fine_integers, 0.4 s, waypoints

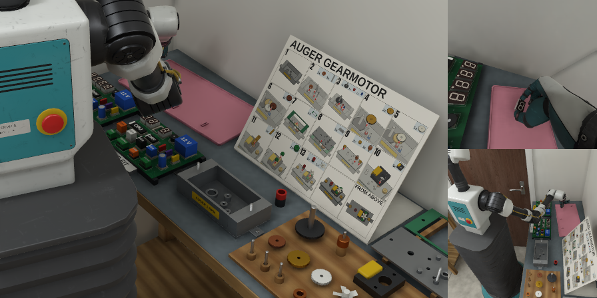R 584 -447 40, 0 0 -100, 99 -17 0, 13, tips 15 27 124, 15 67 125, 7 44 70, -10 41 63, -21 39 56. Base. Camera -1057 158 1039, 72 -37 -58, -42 -91 6
58418,-44703,4013,-24040,-20213,9,1279,1480,2745,12434,1488,6672,12515,653,4376,7047,-975,4094,6270,-2086,3916,5632,0,0,0

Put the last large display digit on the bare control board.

53750,-43521,6010,-19558,-24562,45,0,1499,3207,12342,1520,6298,12429,644,4368,7048,-992,4119,6265,-2050,3913,5617,-13,-14,-1
